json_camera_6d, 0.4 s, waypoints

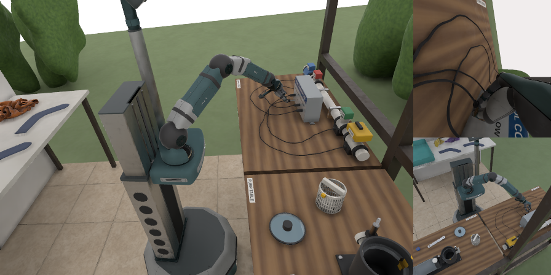R 455 -217 1477, 66 66 35, 17 -59 79, 4, tips 15 32 125, 16 58 126, 7 45 63. Base. Camera 839, -11 -78 -61
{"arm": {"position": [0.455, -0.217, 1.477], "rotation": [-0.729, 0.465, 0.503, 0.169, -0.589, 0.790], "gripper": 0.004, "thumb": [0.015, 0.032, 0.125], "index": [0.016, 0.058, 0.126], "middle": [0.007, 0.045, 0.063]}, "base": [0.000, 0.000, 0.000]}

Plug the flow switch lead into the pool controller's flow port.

{"arm": {"position": [0.457, -0.218, 1.476], "rotation": [-0.723, 0.466, 0.510, 0.169, -0.597, 0.784], "gripper": 0.000, "thumb": [0.016, 0.043, 0.121], "index": [0.018, 0.047, 0.123], "middle": [0.007, 0.045, 0.063]}, "base": [0.000, 0.000, 0.000]}
